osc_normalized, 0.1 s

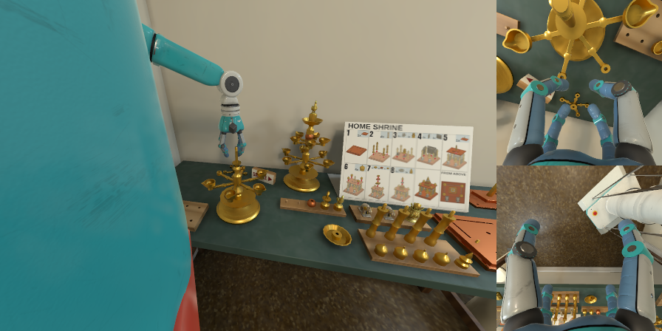R 276 -151 251, 0 0 -100, -8 100 0, 126, tips 0 -73 123, 72 0 123, 0 72 123, -72 0 123. L 342 576 189, 0 0 -100, -91 -41 0, 42, tips 0 27 123, 28 0 123, 0 -28 123, -27 0 123. Base. Head 60 28. Camera 121 79 421, 44 76 -47, 87 -50 0

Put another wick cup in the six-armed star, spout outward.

[0.000, 0.000, 0.000, 0.000, 0.000, 0.000, -1.00, 0.000, 0.000, 0.000, 0.000, 0.000, 0.000, 0.000, 0.000, 0.000, 0.000, 0.000, 0.000, -0.154, 0.053, -0.052, 0.001, -0.001, -0.062, 0.33, 0.000, 0.000, 0.000, 0.000, 0.000, 0.000, 0.000, 0.000, 0.000, 0.000, 0.000, 0.000, 0.000, 0.000, 0.000, 0.000, 0.000]
